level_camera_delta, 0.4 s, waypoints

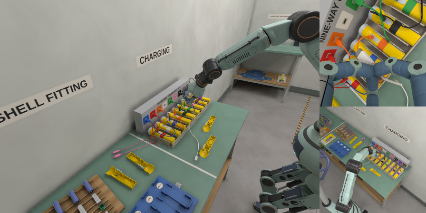R 137 490 832, -37 86 35, 72 51 -47, 0, tips 0 -7 131, 8 4 132, -7 4 133. Base. Camera 679, -2 53 85, 100 4 0

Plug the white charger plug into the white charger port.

R487546541508497512500t500507495i488494490m513493489 B500500500
